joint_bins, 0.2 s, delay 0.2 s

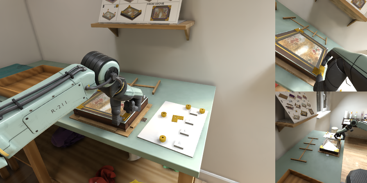R joints -11 -8 110 10 -66 -13, 496 140 54, -1 4 -100, 91 41 1, 22, tips 23 28 129, 23 84 130, 8 54 76, -14 52 68. Torso joints 740. Base. Camera 242 -281 411, 53 71 -46, 79 -61 -3

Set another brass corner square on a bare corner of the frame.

128 128 128 128 128 128 15 128 128 128 128 128 128 128 128 128 128 128 128 128 128 128 128
